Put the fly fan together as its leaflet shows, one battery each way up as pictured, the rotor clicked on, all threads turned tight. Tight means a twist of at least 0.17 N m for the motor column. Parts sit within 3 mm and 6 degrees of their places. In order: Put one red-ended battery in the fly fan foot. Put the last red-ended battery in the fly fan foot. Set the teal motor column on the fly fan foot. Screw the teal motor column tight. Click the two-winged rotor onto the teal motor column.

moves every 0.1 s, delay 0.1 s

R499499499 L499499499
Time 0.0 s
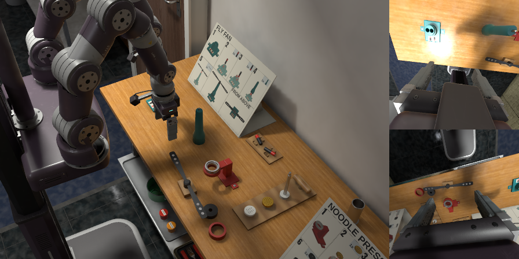C546 R481754495499600500456500590094e456635474 L467766570500600500545500411094e436648557

B504501504
B515505513
R500500501 B529510525
B541514536
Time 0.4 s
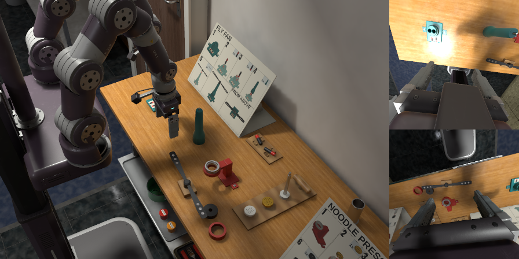C546 R483754499500600500454500589094e458635477 L467765574501600501547500412094e437649559

B548517543
B551518545
B549517543
B542515538
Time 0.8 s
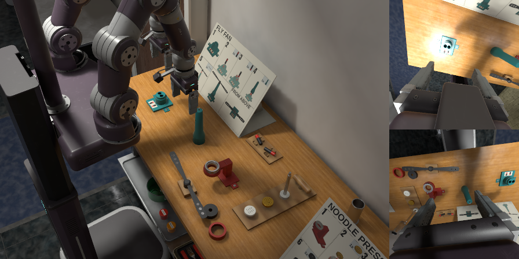C546 R497755528499600499443500582094e473635500 L472767600500600500558500418094e442649578

B532511528
B518506516
hold
hold
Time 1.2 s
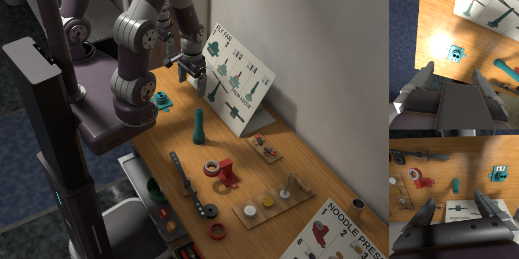C546 R501755544499600499437501578094e481635517 L471767614500600499563500423094e444648593

hold
hold
hold
hold
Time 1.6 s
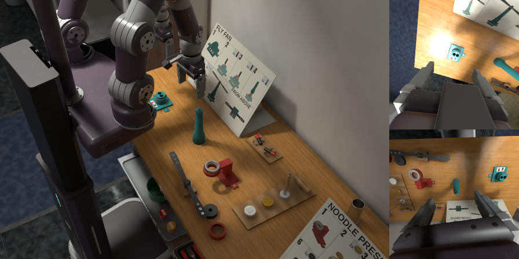C546 R501754542500600500437500578094e482635517 L471766613500600500563500423094e444648593

hold
hold
hold
L499499499
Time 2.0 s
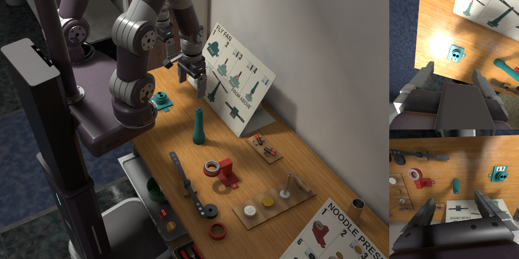C546 R501754543499600499438500578094e482635517 L471766613500600500563500423094e444648593

R504503499500498500460
R512509499500493500460
R521517498500487500460
R530525496500482500473
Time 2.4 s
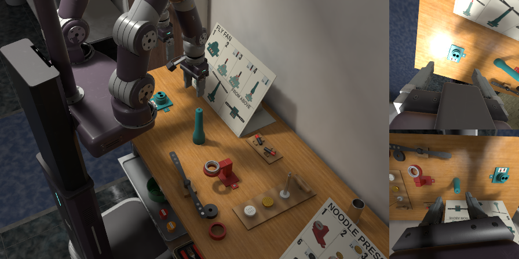C546 R505757543499600499432500573041e484637518 L471766613500600500563500423094e444649593

R537530495500478499500
R541533495501476499500
R542534494501475499500
R543534494500474498500
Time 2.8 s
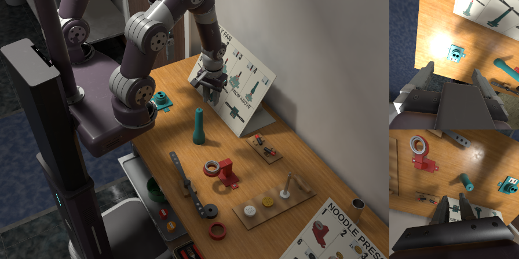C546 R521771541498600500412499548027e499647523 L471766613500600500563500423094e444648593

R543534494500474498500
R543535495500474498500 L499499499
R543535495500474498500
R543534495500474499500
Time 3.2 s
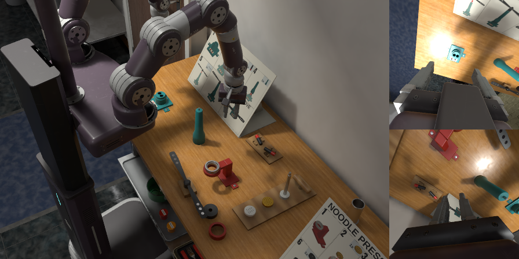C546 R539786539499600499401499511027e514662524 L471766613500600500563500423094e444648593

R543534495500474499500
R543534495501474498500
R542534495501475498500
R542533495500475498500
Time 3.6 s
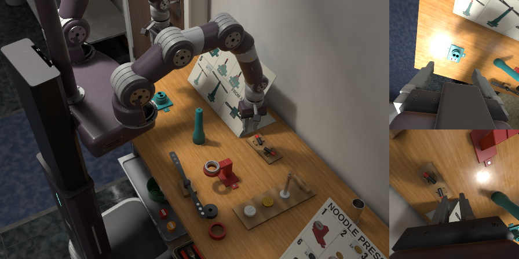C546 R557801537499600500404499473027e526681522 L471766613500600500563500423094e444648593

R536531495500479498500
R525530497500485498500
R515526499500491498500
R506522499
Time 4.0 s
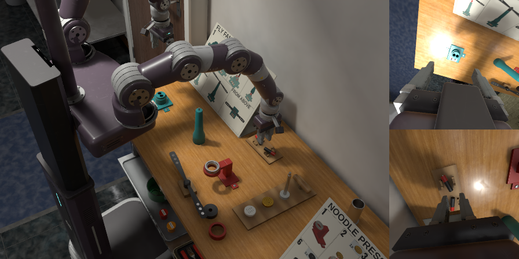C546 R571815535499600499414499448027e532700519 L471766613500600500563500423094e444648593

R501514500501498499500
R500506500501499499500
hold
hold
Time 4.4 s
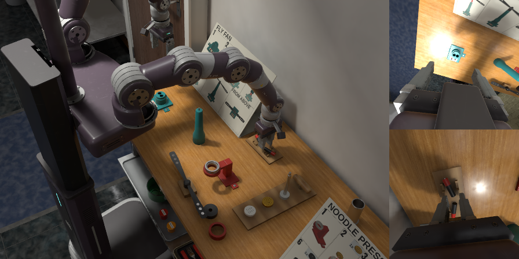C546 R572821535499600500416500446027e532708518 L471766613500600500563500423094e444648593

hold
hold
hold
R498498500
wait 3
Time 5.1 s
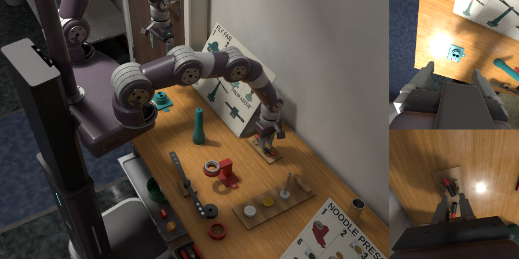C546 R572820535500600500416500446027e532707518 L471766613500600500563500423094e444648593

R499505501
R498512501
R498514501
R499512500
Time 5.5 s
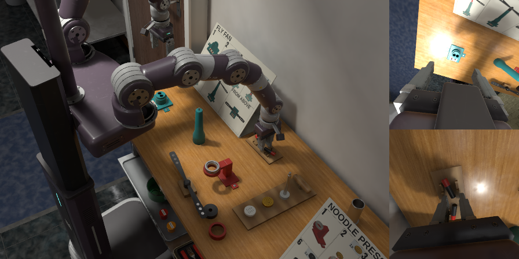C546 R571824535500600500416500446027e532710519 L471766613500600500563500423094e444648593

R499507500
hold
hold
hold
R499499499499500500473
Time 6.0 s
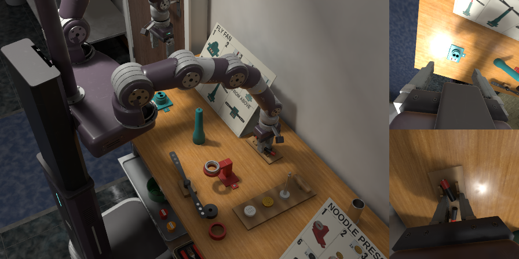C546 R572827536500600500416500446027e531714519 L471766613500600500563500423094e444648593

hold
hold
R499498500
R499496500 L500499499499500499460
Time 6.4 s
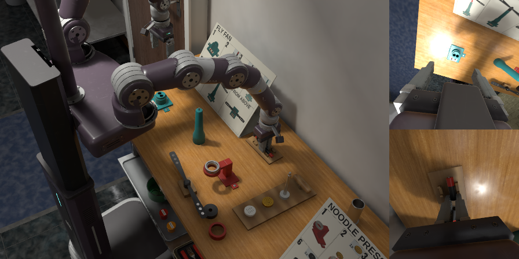C546 R572827535500600499416499446013e531715519 L471766613500600500563500423094e444648593

R499488500 L505498493496500497460
R498478500501502500500 L511497486492500494460
R496472502502508501500 L519495478488500490470
R493470503504516502500 L525493470483500486500
